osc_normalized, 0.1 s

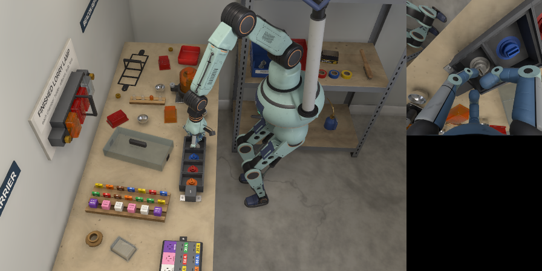R 400 233 43, 0 0 -100, 97 23 0, 10, tips 0 1 146, 17 10 108, -16 9 109. Base. Camera 505 1306 1323, -8 -65 -76, -99 12 0

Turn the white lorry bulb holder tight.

[-0.004, 0.014, -0.001, -0.001, 0.001, 0.020, 0.87, 0.000, 0.000, 0.000, 0.000, 0.000, 0.000, 0.000, 0.000, 0.000, 0.000, 0.000, 0.000]
